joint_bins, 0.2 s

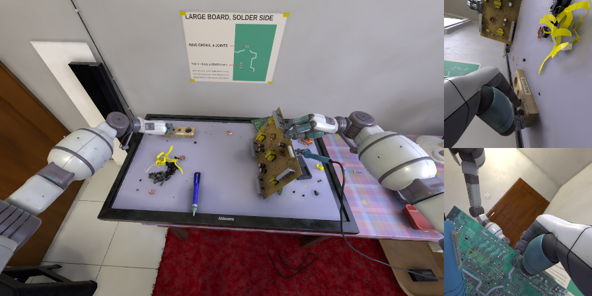R joints 60 48 -30 77 145 -79 -99, 697 -261 806, 8 80 -59, -6 60 80, 0, tips 22 52 152, 30 69 153, 8 69 153. L joints 68 42 -42 69 105 -42 -119, 890 297 644, 70 -9 -71, 3 99 -10, 11, tips 21 -36 153, 23 -80 155, 8 -54 93. Torso joints 372. Base. Head 0 52. Camera 231 0 1315, 62 0 -78, 0 -100 0

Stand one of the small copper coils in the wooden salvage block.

128 128 128 128 128 128 128 0 128 128 128 128 128 128 128 128 128 128 128 128 128 128 128 128 9 128 126 128 128 131 128 128 128 128 128 128 128 128 128 128
